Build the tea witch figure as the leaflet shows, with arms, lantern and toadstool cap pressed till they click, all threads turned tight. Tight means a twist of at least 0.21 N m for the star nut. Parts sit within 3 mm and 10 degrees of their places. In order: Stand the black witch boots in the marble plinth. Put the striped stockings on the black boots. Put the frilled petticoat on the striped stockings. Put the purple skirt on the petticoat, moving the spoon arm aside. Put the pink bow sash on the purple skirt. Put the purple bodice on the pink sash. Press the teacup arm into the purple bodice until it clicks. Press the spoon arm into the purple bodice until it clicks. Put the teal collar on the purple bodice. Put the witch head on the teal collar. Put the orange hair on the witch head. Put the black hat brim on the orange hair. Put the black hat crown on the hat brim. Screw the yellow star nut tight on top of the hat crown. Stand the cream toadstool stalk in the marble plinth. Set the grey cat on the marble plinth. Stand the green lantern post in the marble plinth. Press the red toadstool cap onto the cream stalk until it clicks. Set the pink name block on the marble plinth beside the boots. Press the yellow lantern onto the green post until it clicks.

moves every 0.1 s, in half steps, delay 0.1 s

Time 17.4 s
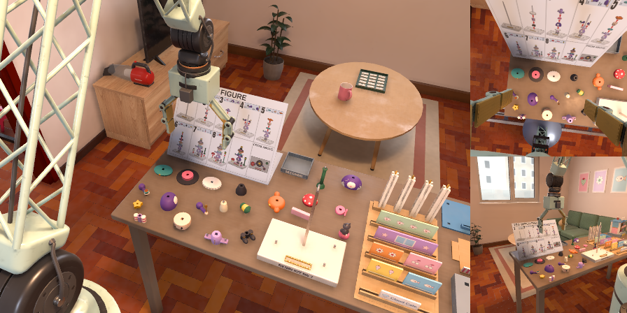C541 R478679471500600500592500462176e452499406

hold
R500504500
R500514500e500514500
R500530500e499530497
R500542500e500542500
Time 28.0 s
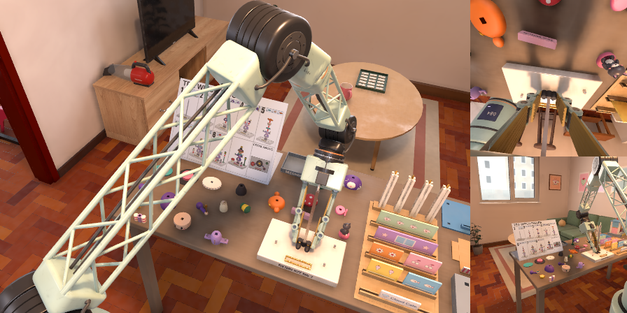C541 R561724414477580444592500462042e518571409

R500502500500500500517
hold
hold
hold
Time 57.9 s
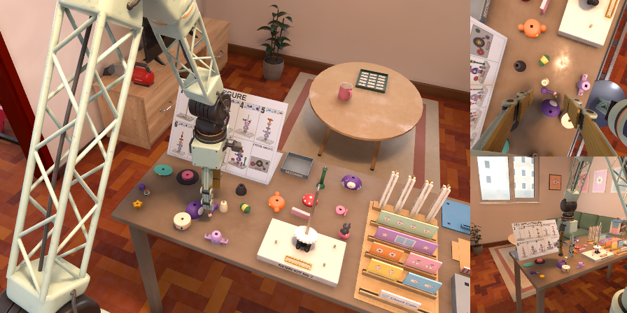C541 R489717450500600500479500402083e461530399

R500562500
R500552500
R500538500
R500520500
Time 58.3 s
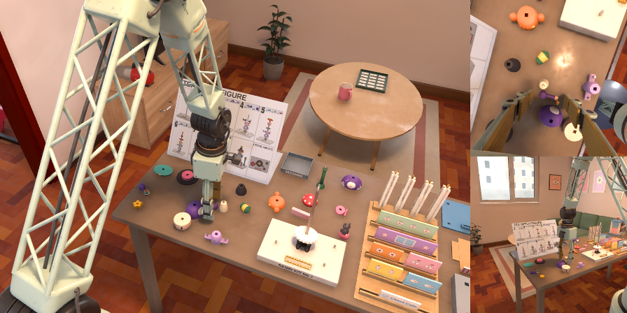C541 R489730450500600499478499403083e466537408

R500508500
hold
hold
R500500500500500500468
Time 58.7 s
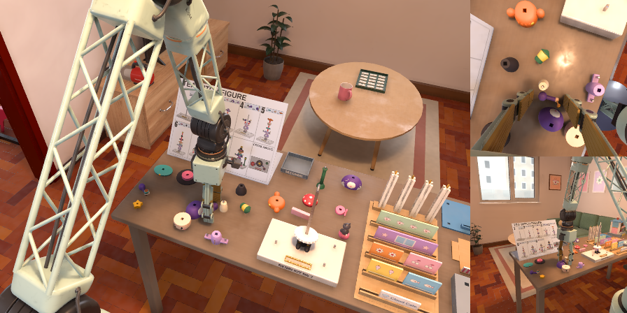C541 R489733450500600500478500403083e467539410

hold
hold
hold
hold
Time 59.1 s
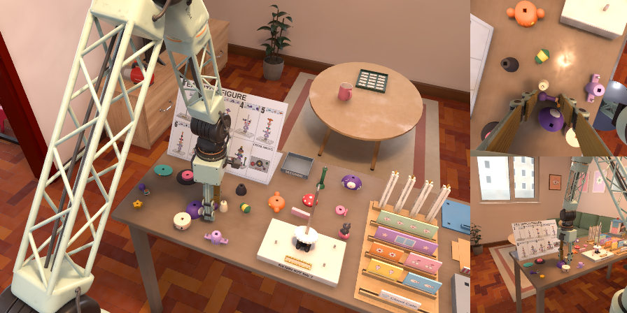C541 R489733450500600500478500403062e467539410

hold
R500498500
R500484504500496500500
R498462511500490500500
R498450524500478500500
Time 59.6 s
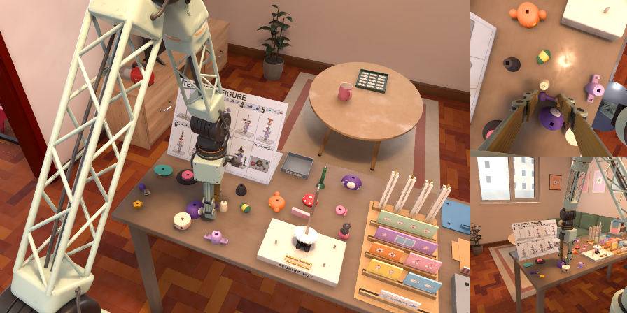C541 R489732450500600500479500402056e467538410

R498452540500462500500
R497466549499452502500
R496478551499450502500
R497492549500450500500
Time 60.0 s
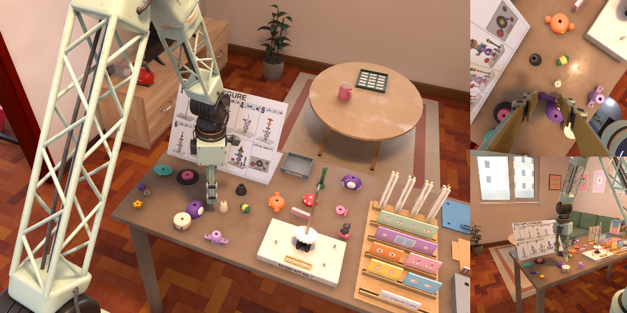C541 R489721459500600499509499400056e462534406

R496500546502450501500
R497510545503450499500
R498520540503452499500
R498526536502452501500
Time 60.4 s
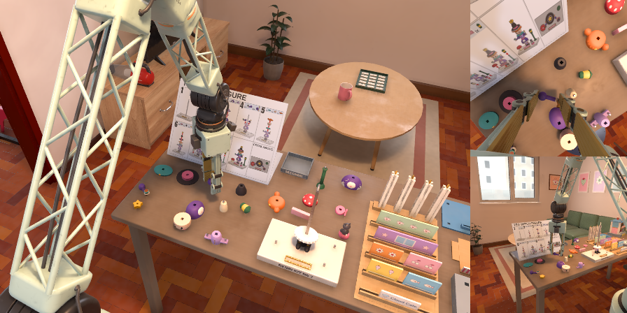C541 R488722469500600499546499411056e461537411

R500528532502454501500
R498526527503464499500
R497522517503474499500
R498512508503486499500
